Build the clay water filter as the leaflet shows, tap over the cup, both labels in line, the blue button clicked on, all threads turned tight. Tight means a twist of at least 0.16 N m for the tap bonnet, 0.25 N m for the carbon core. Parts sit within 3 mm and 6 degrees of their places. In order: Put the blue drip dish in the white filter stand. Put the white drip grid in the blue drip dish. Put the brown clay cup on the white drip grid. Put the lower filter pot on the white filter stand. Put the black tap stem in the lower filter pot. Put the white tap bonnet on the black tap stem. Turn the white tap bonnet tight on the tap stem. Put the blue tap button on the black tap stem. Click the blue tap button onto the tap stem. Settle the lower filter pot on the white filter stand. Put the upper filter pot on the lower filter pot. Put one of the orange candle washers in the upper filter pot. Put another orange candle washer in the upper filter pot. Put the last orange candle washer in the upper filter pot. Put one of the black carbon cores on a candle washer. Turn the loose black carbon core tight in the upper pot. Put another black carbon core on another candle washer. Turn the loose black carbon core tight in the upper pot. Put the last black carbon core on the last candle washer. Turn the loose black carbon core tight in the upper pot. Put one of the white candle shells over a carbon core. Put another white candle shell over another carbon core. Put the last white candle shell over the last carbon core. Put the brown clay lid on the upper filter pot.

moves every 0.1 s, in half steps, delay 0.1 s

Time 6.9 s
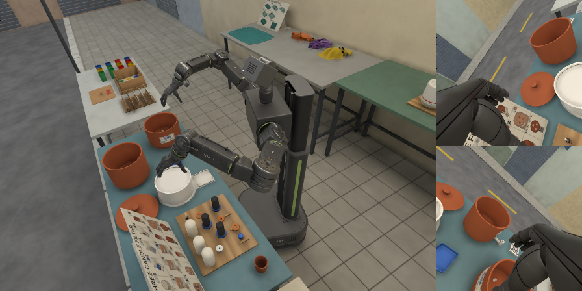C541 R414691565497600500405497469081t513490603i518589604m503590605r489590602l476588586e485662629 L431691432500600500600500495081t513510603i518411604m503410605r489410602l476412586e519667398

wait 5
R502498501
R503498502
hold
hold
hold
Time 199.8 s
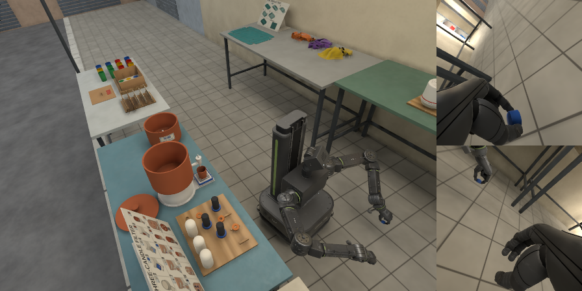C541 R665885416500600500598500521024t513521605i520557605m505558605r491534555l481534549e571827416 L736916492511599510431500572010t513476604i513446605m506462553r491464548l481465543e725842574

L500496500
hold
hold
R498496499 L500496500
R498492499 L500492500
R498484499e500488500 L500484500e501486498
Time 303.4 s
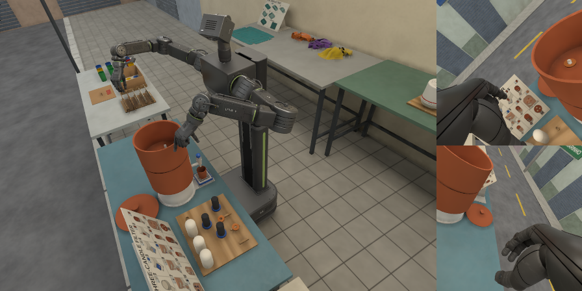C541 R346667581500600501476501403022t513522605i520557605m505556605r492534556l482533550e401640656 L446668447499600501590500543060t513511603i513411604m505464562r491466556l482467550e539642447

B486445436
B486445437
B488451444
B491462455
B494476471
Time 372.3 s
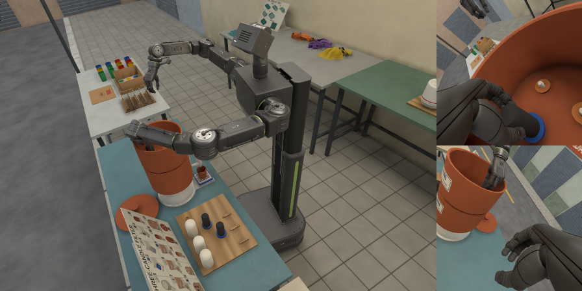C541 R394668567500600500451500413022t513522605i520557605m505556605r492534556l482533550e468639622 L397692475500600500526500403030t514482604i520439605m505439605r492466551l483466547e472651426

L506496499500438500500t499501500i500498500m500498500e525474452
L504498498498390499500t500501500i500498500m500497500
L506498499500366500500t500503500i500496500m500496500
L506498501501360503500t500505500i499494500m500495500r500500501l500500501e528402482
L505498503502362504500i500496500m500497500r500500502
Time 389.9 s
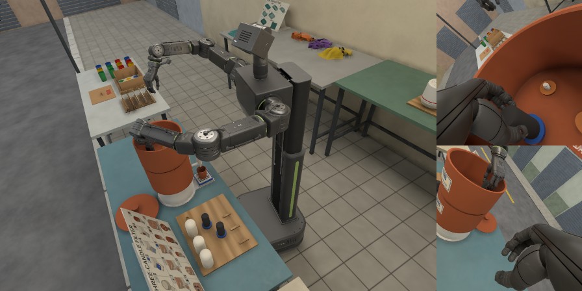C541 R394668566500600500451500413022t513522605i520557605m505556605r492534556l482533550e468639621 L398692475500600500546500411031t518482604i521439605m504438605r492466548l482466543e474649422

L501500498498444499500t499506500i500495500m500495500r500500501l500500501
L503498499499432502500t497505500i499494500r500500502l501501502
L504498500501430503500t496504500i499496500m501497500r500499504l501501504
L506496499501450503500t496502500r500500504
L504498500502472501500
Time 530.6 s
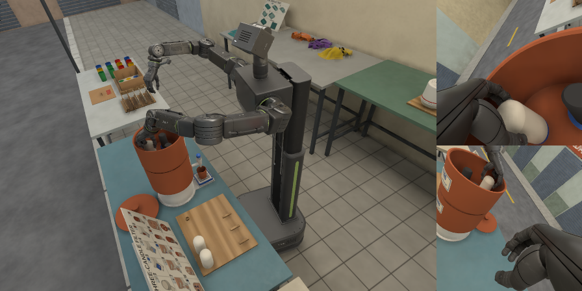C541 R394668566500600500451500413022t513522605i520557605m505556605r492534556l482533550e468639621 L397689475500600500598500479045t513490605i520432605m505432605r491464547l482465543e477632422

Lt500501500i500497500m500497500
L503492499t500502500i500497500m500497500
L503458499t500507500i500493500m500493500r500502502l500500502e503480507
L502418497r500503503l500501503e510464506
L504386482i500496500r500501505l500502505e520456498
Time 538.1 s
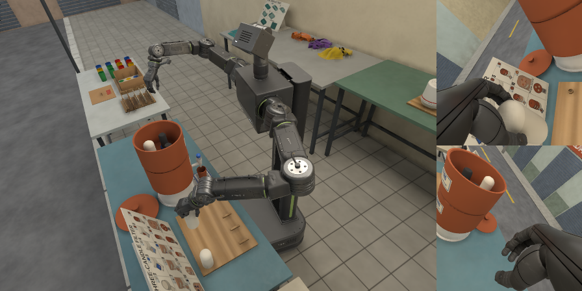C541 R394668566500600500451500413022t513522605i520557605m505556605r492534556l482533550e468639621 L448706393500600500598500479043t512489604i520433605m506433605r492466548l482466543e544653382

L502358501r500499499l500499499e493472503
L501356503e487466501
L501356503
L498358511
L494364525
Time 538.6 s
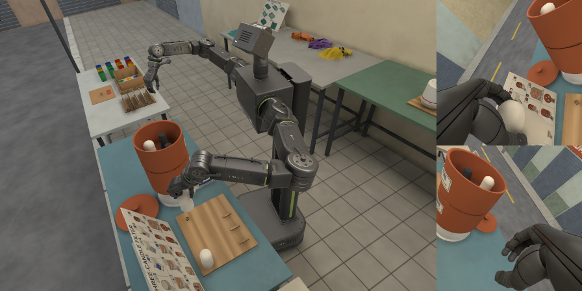C541 R394668566500600500451500413022t513522605i520557605m505556605r492534556l482533550e468639621 L448677393500600500598500479043t512489604i520433605m506433605r492465547l481465543e544648382

L485376547
L475394574
L465422598e437446515
L457450617
L454474627
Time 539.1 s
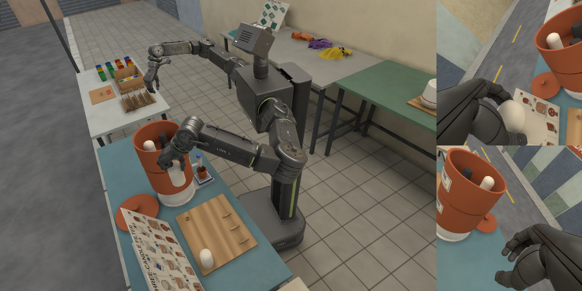C541 R394668566500600500451500413022t513522605i520557605m505556605r492534556l482533550e468639621 L443655406500600500598500479043t512489604i520433605m506433605r492465547l481465543e534639384

L455488630
L453496631
L453498631e420456537
L453498631
L455498630
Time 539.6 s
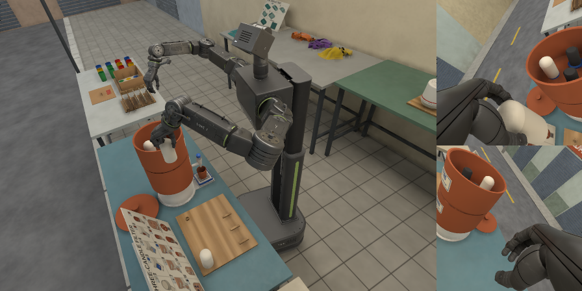C541 R394668566500600500451500413022t513522605i520557605m505556605r492534556l482533550e468639621 L433652433500600500598499479043t512489604i520433605m506433605r492465547l481465543e519630389

L453498631
L452498630t502487499i499506500m499506499r500499499e412462570
L452498630e411464579
L453498629e417466585
L455498630e418472590
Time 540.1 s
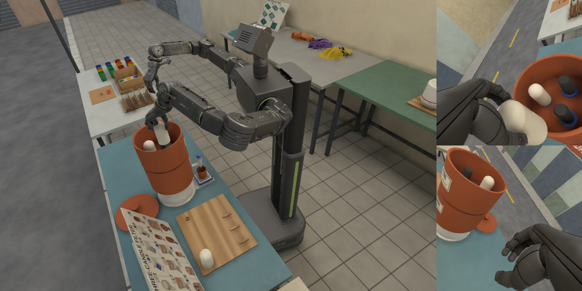C541 R394668566500600500451500413022t513522605i520557605m505556605r492534556l482533550e468640621 L422652461501600500598499479043t513489605i520433606m505433605r492464547l481465542e501621402

L455498630e421478597
L454506627e426486600
L454522622e430498600
L463544602e441512583
L475566570e456524555
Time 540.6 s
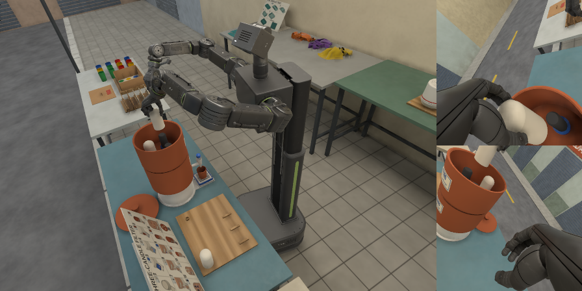C541 R394668567500600500451500413022t513522605i520557605m505556605r492534556l482533550e468639621 L411655490501600499598499479043t514489605i520433606m505433605r492464547l481465542e482617426

L487572536e471528527
L497564512
L502544501t500488498i499507499
hold
hold
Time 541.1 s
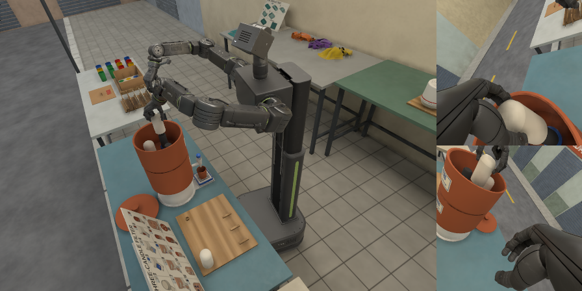C541 R394668566500600500451500413022t513522605i520557605m505556605r492534556l482533550e468640621 L409667495500600500598500479043t513489605i520433606m505433605r492464547l481465542e478621429

hold
hold
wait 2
Lt499487498
L504498498
L505498496
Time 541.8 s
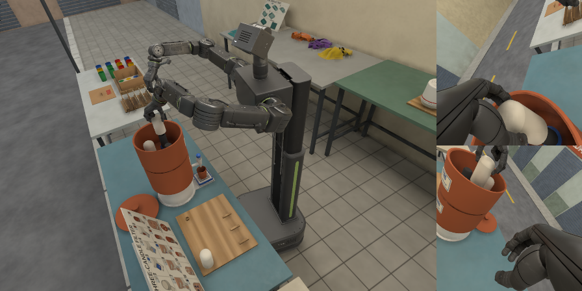C541 R394668566500600500451500413022t513522605i520557605m505556605r492534556l482533550e468640621 L409668495500600500598500479043t513489604i520433605m505433605r492464547l481465542e478621429

hold
hold
hold
hold
L504508498
L502518497
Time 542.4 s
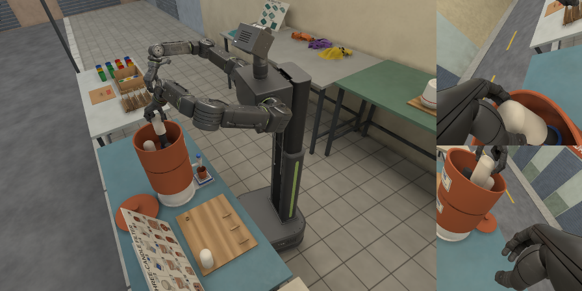C541 R394668566500600500451500413022t513522605i520557605m505556605r492534556l482533550e468640621 L409668495500600500598500479043t512489604i520433605m505433605r492464547l481465542e478621429

L502534497
L502544497
L504554498
L504560498
L504562498e488526500
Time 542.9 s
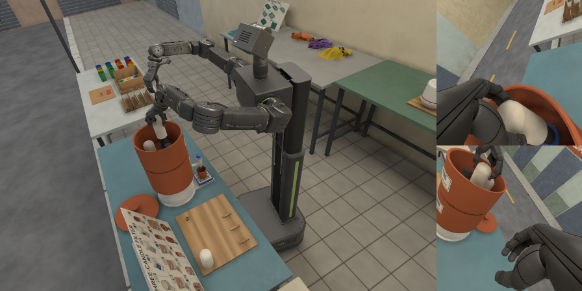C541 R394668566500600500451500413022t513522605i520557605m505556605r492534556l482533550e468640621 L409675494500600500598500479043t512489604i520433605m505433605r492464547l481465542e477624428

L504558498e489522503
L504550500t502487499m501506499
L504540500
L503528499
L504518498
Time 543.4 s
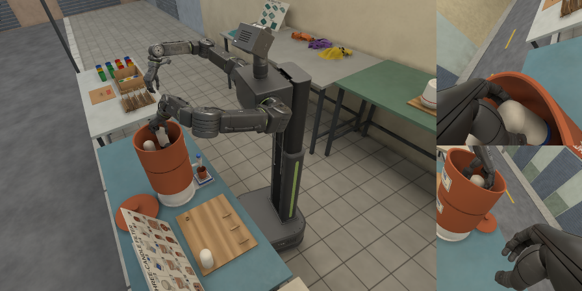C541 R394668566500600500451500413022t513522605i520557605m505556605r492534556l482533550e468639621 L409687494500600500598500479043t512489604i520433605m505433605r492464547l481465542e475629428

L504508498
hold
hold
hold
L503498499500498500500t500494500i500503500m500503500
Lt500500499i500501500m500501500
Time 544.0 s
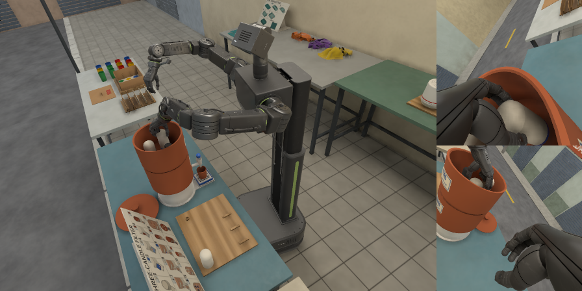C541 R394668566500600500451500413022t513522605i520557605m505556605r492534556l482533550e468639621 L409689494500600500598500479043t513489605i520433605m506433605r492464547l481465542e475630428

Lt500501500i500499500m500499500
Lt500501500i500498500m500498500
L504498498t500501500i500497500m500497500
L504492498t500502500i500497500m500497500
L502458497t500507500i500493500m500493500r500501503l500501503
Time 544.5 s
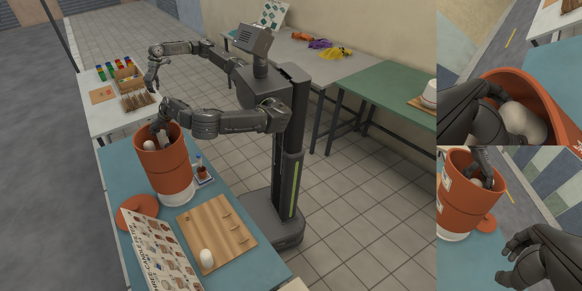C541 R394668566500600500451500413022t513522605i520557605m505556605r492534556l482533550e468639621 L409689494500600500598500480049t512492604i520431605m506430606r492464547l481465542e475630428

L503418495t500506500
L508386484r500502506l501502505e525452490
L518376467i500497500m500498500r500501503l500501502e534448479
L529392438t500502500m500498500l501502503e547456454
L540418409r500500502e557474432
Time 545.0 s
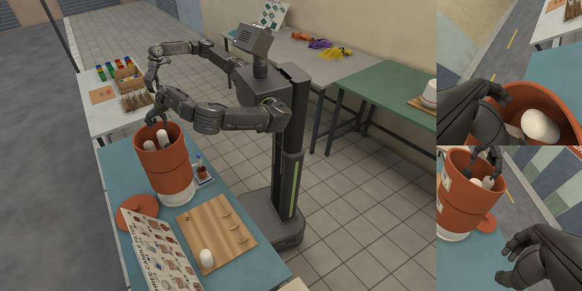C541 R394668567500600500451500413022t513522605i520557605m505556605r492534556l482533550e468639621 L410671491500600500598500480061t512498604i520424606m506424606r492466552l482467547e478623426

L547456388l501501502e567494412
L554486376e574510405
L554508371r500500502e579522403
L555518370l500499501e582532407
L556522372e587536413
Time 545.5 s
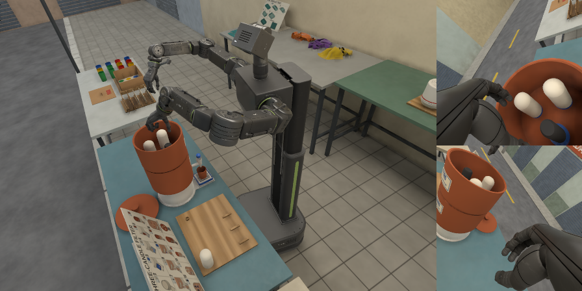C541 R394668566500600500451500413022t513522605i520557605m505556605r492534556l482533550e468640621 L420664468499600500598501480064t512500604i520423606m506423606r492466554l482468549e493621409

L557524371e590542420
L557526371e595546427
L555526370e596546437
L554526371
L554524371
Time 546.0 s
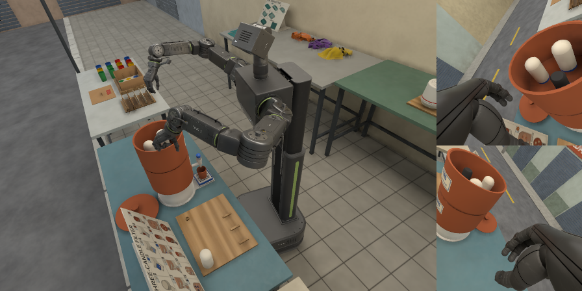C541 R394668566500600500451500413022t513522605i520557605m505556605r492534556l482533550e468640621 L431669441499600500598501479064t512500604i520423606m506423606r492466555l482467550e512630392

L556524372
L556524372
L555522374
L555522374
L553522373
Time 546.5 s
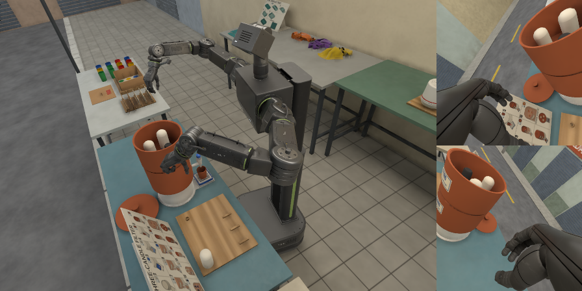C541 R394668566500600500451500413022t513522605i520557605m505556605r492534556l482533550e468640621 L442674414500600500598500479064t512500604i520423606m506423606r492466555l482467550e533641384

L553524373
L554534376
L551548384
L546570397
L538590413
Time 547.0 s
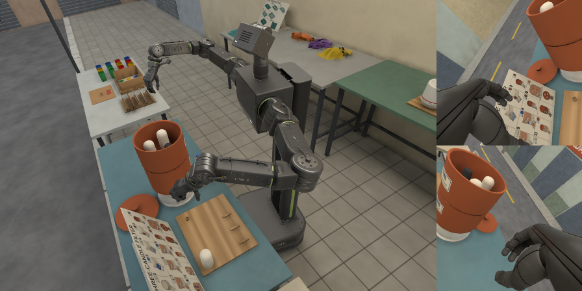C541 R394668566500600500451500413022t513522605i520557605m505556605r492534556l482533550e468640621 L453682388500600501598500479064t512500604i520423606m506423606r492466555l482467550e547649383

L528612437
L519626462
L512634481
L506636494500500500500
L503636499
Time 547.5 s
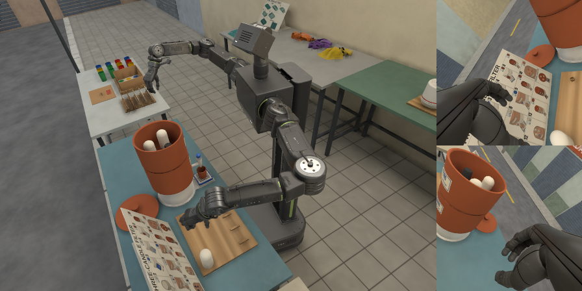C541 R394668566500600500451500413022t513522605i520557605m505556605r492534556l482533550e467639621 L457706377500600500598500479064t512500604i520423606m506423606r492466555l482467550e552654383

Re498502499 L502638501e463506496
L503638502
L503636502
L503626502
L503614502
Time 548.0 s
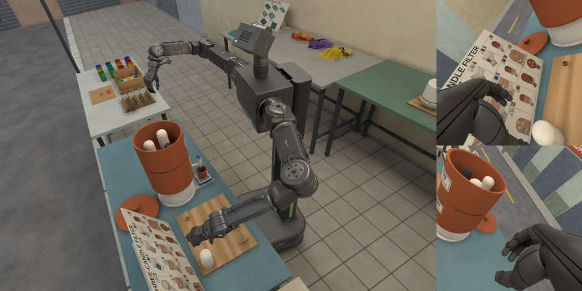C541 R394667566500600500451500413022t513522605i520557605m505556605r492534556l482533550e467640621 L457736377500600501598500479064t512500604i520423606m506423606r492466555l482467550e545656382

L502588501
L502564501
L502534501
hold
L502502501
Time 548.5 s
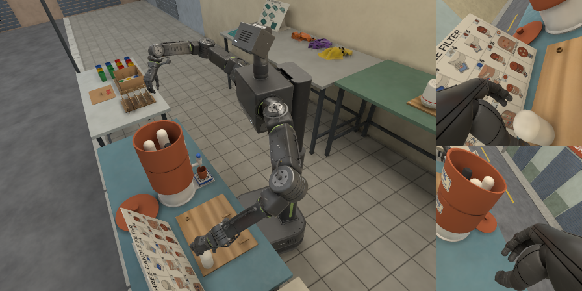C541 R394668566500600500451500413022t513522605i520557605m505556605r492534556l482533550e467640621 L457751377500600501598500479064t512500604i520423606m506423606r492466555l482467550e537662383

hold
hold
hold
hold
L500498504
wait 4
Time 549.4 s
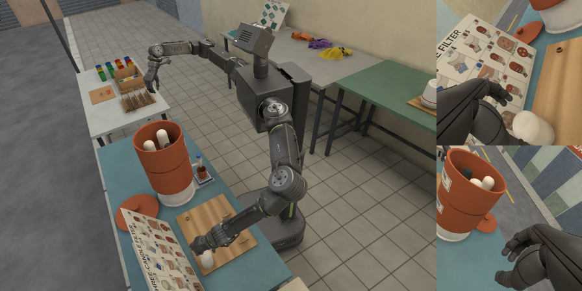C541 R394668566500600500451500413022t513522605i520557605m505556605r492534556l482533550e467640621 L457751378500600500598500479064t512500604i520423606m506423606r492466555l482467550e537662383

L498516499
L497532498
L497544498500502500500
L500544500
L502540501
L502536501e480518506
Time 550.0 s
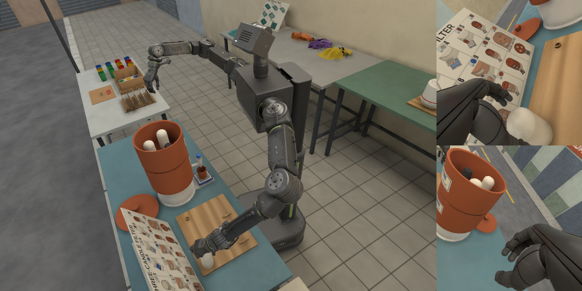C541 R394668566500600500451500413022t513522605i520557605m505556605r492534556l482533550e467640621 L456758377500600501598500479064t512500604i520423606m506423606r492466555l482467550e534666384

L503528499e485516505
L502522501
hold
hold
hold
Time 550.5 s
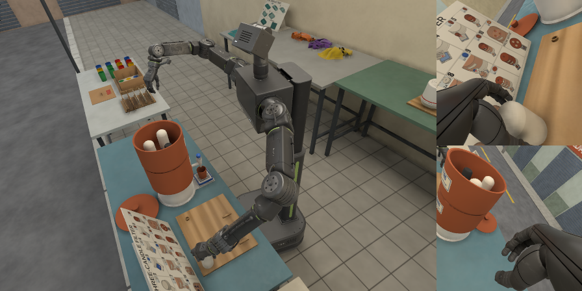C541 R394668566500600500451500413022t513522605i520557605m505556605r492534556l482533550e467640621 L456764377500600500598500479064t512500604i520423606m506423606r492466555l482467550e531670385

hold
Lt500495500i500504500m500505500
Lt500489500i500510500m500511500
Lt500488500i500511500m500511500
Lt501496500i500501500m500501499
Lt501492500i499502500m499503499r500500498l500500498
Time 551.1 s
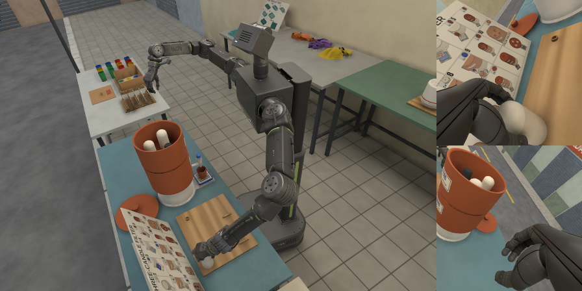C541 R394668566500600500451500413022t513522605i520557605m505556605r492534556l482533550e467640621 L456764377500600500598500479046t512491605i520432606m506432606r492466555l482467550e531670385

Lt501488499i499503500m499505499
L502478501r500500497
L502438501t500488498i500507499m500507499l501500498
L500398500m500508498r500500498
L502372501i500507499r500500498l501499498
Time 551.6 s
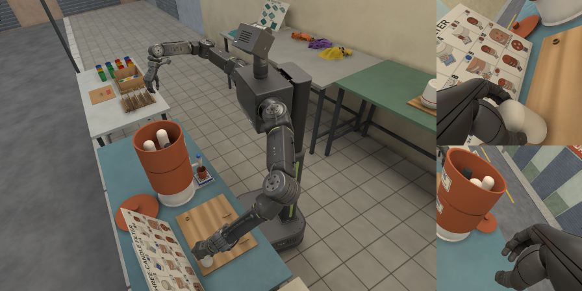C541 R394668566500600500451500413022t513522605i520557605m505556605r492534556l482533550e467640621 L456759377500600500598500479044t513488605i520432606m505432605r492466552l482467547e532668384

L502362501m500507499r499500498l500500498
L503360502
L502360501r500500498l500500498
L502360501
L502360501
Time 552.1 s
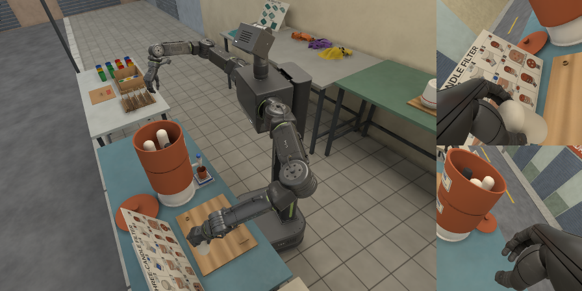C541 R394667566500600500451500413022t513522605i520557605m505556605r492534556l482533550e467640621 L456731378500600500598500479043t512489604i520433605m505432605r492466549l482467545e544656382

L501358503r500499498l500499499
L498360511500498500500
L495362520500496500500
L488368538500494500500
L481376557500492500500r499499499l500499499
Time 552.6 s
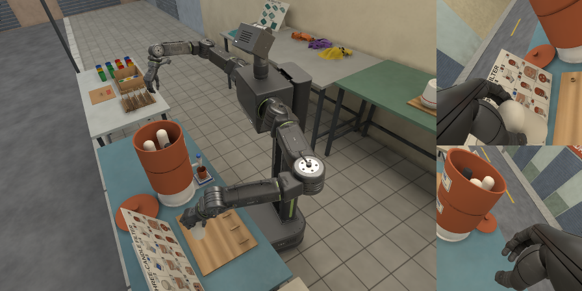C541 R394667566500600500451500413022t513522605i520557605m505556605r492534556l482533550e467640621 L456702379500600500598500480043t512489604i520433605m505432605r492465547l482466543e551654383

L474390576500490500500
L468406593500486500500
L462422606500484500500e449466499
L460434614500482500500e441456501
Re501492498 L459440618500482500500e430452503
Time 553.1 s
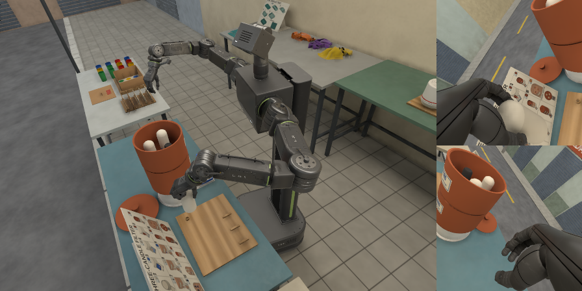C541 R394667566500600500451500413022t513522605i520557605m505556605r492534556l482533550e467640621 L448680399500600500600500490043t512489604i520433605m505432605r491464547l482465542e544647383

L459442618500482500500e422450508
L459442618502482501500e415442515
L459444618502482501500e411438522
L459444618502482501500e407432532
L459444618502482501500e404430541
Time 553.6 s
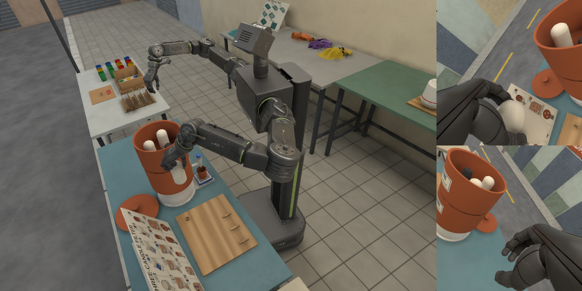C541 R394668566500600500451500413022t513522605i520557605m505556605r492534556l482533550e468639621 L440670421500600500600500502043t512489604i520433605m505432605r491464547l482465542e530638384

L458444620502482501500e405420554
L458442620502482501500e413402571
L459444618500482500500e423388589
L462444618500482500500e434386602
L460444617499482502500e436400611
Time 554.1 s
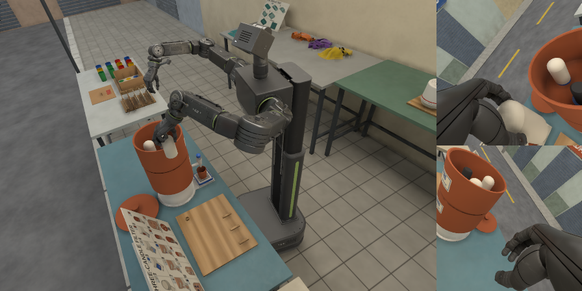C541 R394668566500600500451500413022t513522605i520557605m505556605r492534556l482533550e468639621 L430658446501600500599499515043t512489604i520433605m505432605r491464547l482465542e512620397

L459450618501482503500e441410621
L460474614501482503500e441430621
L464514607502484501500e439458608
L472552582500488500500e442490582
L484576552500492500500e451510548
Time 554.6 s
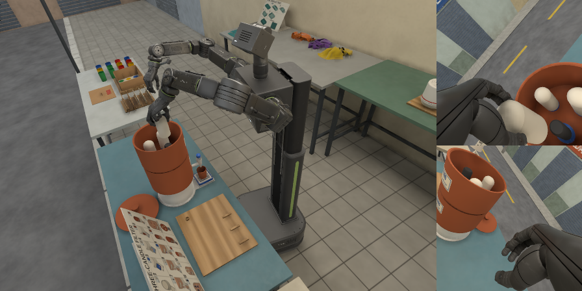C541 R394668567500600500451500413022t513522605i520557605m505556605r492534556l482533550e468639621 L421653471501600500596500528043t512489604i520433605m505432605r491464547l482465542e499602421

L495578520e466518521
L502566504e473524502
L504544498e481524493
L506522499
hold
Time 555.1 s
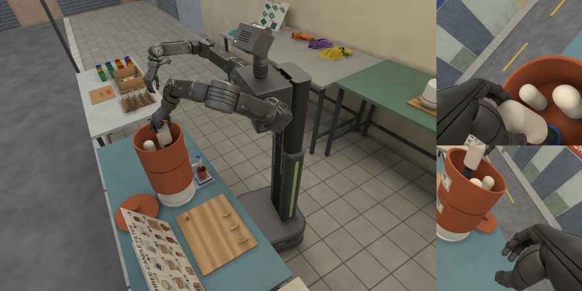C541 R394668566500600500451500413022t513522605i520557605m505556605r492534556l482533550e468639621 L420667475501600500595500531043t512489604i520433605m505432605r491464547l482465542e491605426

L503500499
hold
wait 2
Lt502487498i498506499m501507498r500499500
L504498498
L505498496
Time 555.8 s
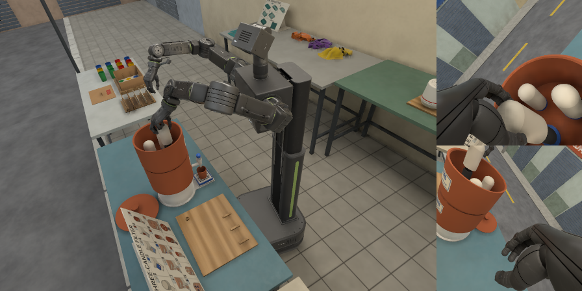C541 R394668566500600500451500413022t513522605i520557605m505556605r492534556l482533550e468639621 L420668475501600500595500531043t512489604i520433605m505432605r491464547l482465542e491606426

hold
hold
Lt500487499i500505500
hold
hold
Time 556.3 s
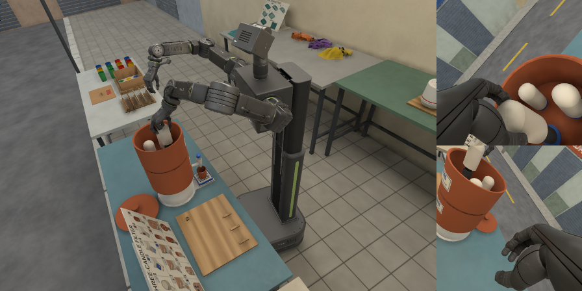C541 R394668566500600500451500413022t513522605i520557605m505556605r492534556l482533550e468639621 L420668475501600500595500531043t514489604i519433605m506433605r491464547l482465542e491606426

L502508497499500502500
L502520497497500501500
L502534497
L501544498497500501500
L503554499
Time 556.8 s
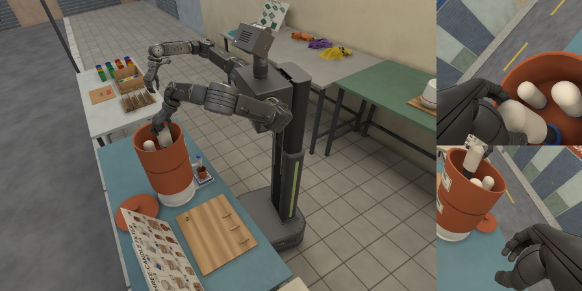C541 R394668566500600500451500413022t513522605i520557605m505556605r492534556l482533550e468639621 L420671474500600498595500531044t513489605i520432605m506433605r491464547l482465542e489607426

L503560499
L504562498
L504560498e479522508
L504550498
L503540499t499487498
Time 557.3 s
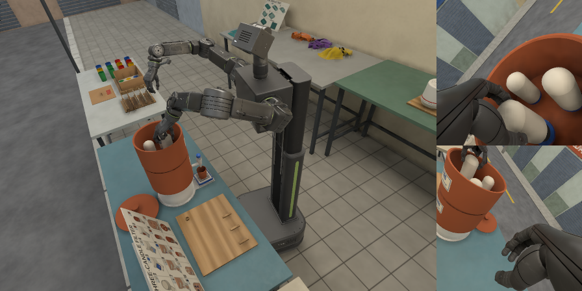C541 R394668566500600500451500413022t513522605i520557605m505556605r492534556l482533550e468639621 L420683474500600498595501531044t513489605i520433605m506433605r491464547l482465542e486611426

L503528499
L503520499
hold
hold
hold
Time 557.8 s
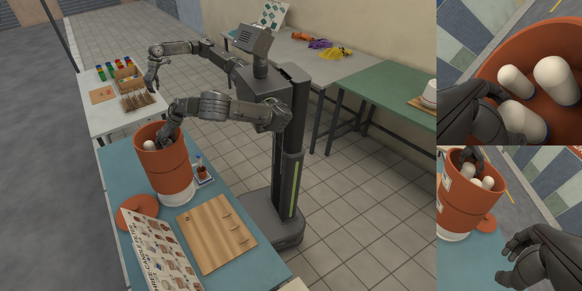C541 R394668566500600500451500413022t513522605i520557605m505556605r492534556l482533550e468639621 L420689475500600498595501531044t512489605i520433605m506432605r491464547l482465542e484614427

hold
L504498498t500494500i500503500m500504500
L504498498500498500500t500501500i500501500m500501500
Li500499500m500499500
L503498499500500500500t500501500i500498500m500498500
Lt500501500i500497500m500497500
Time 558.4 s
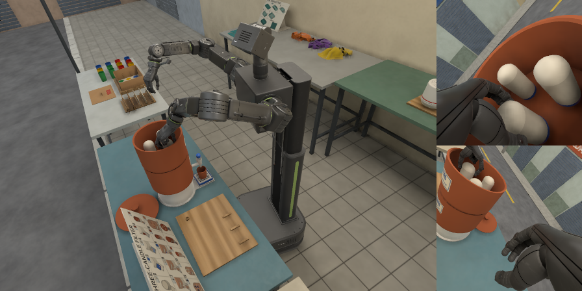C541 R394668566500600500451500413022t513522605i520557605m505556605r492534556l482533550e468639621 L420689474500600498595501531047t512491605i520431605m506431605r491464547l482465542e484614427

L503494499t500502500i500497500m500497500
L504470498t500507500i500493500m500493500r500501503l500501503
L504440498t501503500i500497500m500498500l500501502
L504412498t501502500m499499500r500502506l501502505e527464498
L504402498r500500504l500501502e531462500
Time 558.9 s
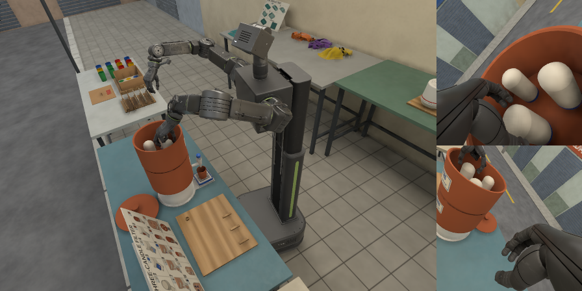C541 R394668566500600500451500413022t513522605i520557605m505556605r492534556l482533550e468639621 L420684475500600498595501531057t512495605i520426606m506426605r491465549l481466545e485612426

L504406498l501502503e528466501
L503422499r500500502l501501502e522476499
L503448499l501501502e513486501
hold
Lr500500501l500500501
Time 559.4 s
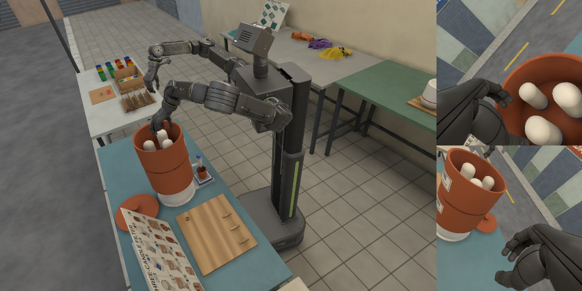C541 R394668566500600500451500413022t513522605i520557605m505556605r492534556l482533550e468639621 L420668475500600498595501531056t513495605i520427605m505427605r492465554l482468549e491605426

hold
hold
Lr500501501l500499501 B500500499
B502501492
B507502478
B512503462
